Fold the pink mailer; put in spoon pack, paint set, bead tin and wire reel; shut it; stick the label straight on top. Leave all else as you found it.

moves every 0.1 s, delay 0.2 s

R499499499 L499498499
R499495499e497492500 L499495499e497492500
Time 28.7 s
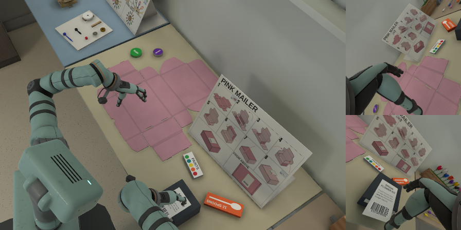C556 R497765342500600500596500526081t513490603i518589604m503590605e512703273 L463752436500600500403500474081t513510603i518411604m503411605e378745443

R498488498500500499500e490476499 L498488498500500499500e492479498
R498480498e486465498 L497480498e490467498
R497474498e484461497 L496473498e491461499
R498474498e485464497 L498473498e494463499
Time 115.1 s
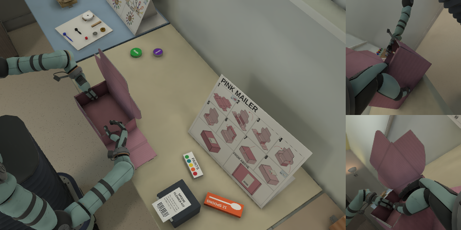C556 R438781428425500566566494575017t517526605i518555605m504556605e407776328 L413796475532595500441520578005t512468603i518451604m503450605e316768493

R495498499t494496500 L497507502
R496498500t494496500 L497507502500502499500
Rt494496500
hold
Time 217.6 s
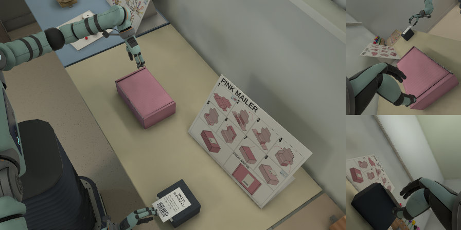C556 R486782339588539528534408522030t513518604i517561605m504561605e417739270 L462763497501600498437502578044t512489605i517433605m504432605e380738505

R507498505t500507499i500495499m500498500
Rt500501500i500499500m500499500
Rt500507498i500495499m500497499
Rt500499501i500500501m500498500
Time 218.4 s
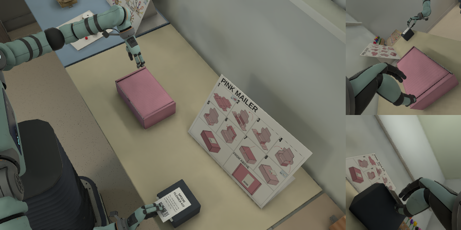C556 R491782342588539528534409522017t513525604i517554605m504555605e419741272 L462763497501600498437502578044t512489605i517433605m504432605e380738505

Rt500504500i500496500m500495500
Ri500495500m500495500
Rt500503500i500495500m500495500
Rt500504500i500495500m500495500
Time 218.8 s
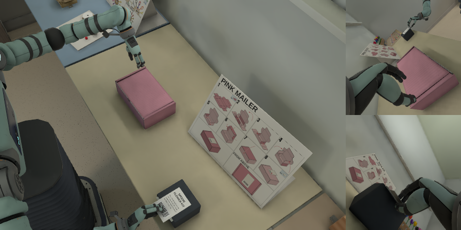C556 R491782342588539528534409522008t513529604i517549605m504549605e419741272 L462763497501600498437502578044t512489605i517433605m504432605e380738505

Ri500495500m500495500
Rt499504500i500499500
Rt499500500i500498499m500499500
Rt500507497i500494497m500498498
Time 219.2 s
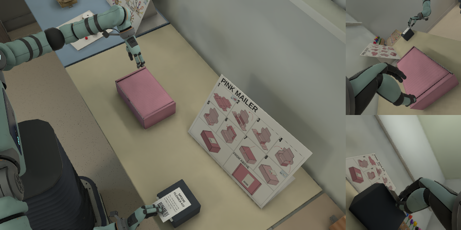C556 R491782342588539528534408522000t513532604i518545606m504544606e419741272 L462763497501600498437502578044t512489605i517433605m504432605e380738505

Rt501514494i499489495m500495497
Rt502518492i499487494m500494496
hold
R499499500m501494497
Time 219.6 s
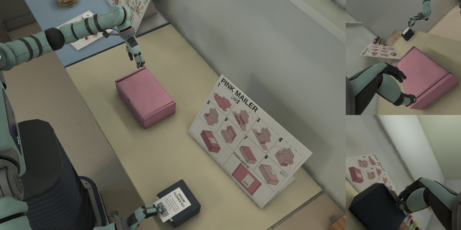C556 R491782342588539528534408522000t513534604i517544605m503544605e419741272 L462764497501600498437502578044t512489605i517433605m504432605e380738504

hold
hold
R497494499
R494489498t501515494
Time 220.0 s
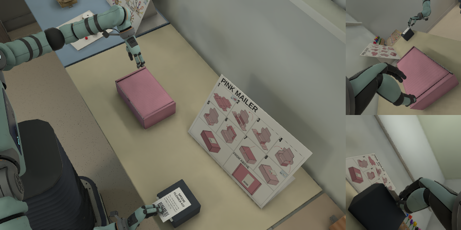C556 R491782342588539528533408522000t513534603i518544605m504543605e419741272 L462763497501600498437502578044t512489605i517433605m504432605e380738505

R492484496e501485494
R491478495
R493467497
R494459500
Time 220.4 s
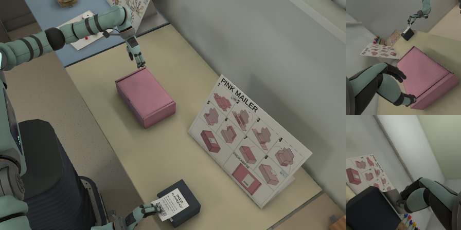C556 R488775341587539528534409522000t513535603i518543605m504543605e419735269 L462763497501600498437502578044t512489605i517433605m504432605e380738505

R497462510
R500471523501500499500e510496504
R502482537501500498500
R503491546501499498500
